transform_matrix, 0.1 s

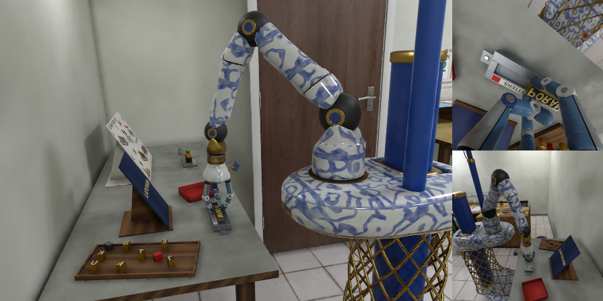R 377 -211 39, 5 2 -100, -4 100 2, 29, tips 0 28 103, 17 9 147, -17 9 147. Base. Camera 536 836 523, -18 -95 -27, -98 20 -5
matrix: -0.998 -0.039 0.052 0.377 -0.038 0.999 0.018 -0.211 -0.052 0.016 -0.999 0.039; gripper: 0.029; thumb: 0.000 0.028 0.103; index: 0.017 0.009 0.147; middle: -0.017 0.009 0.147
base: 0.000 0.000 0.000

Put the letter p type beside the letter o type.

matrix: -0.999 -0.039 0.011 0.378 -0.039 0.999 0.011 -0.211 -0.011 0.011 -1.000 0.039; gripper: 0.013; thumb: 0.000 0.029 0.102; index: 0.012 0.007 0.146; middle: -0.009 0.009 0.145
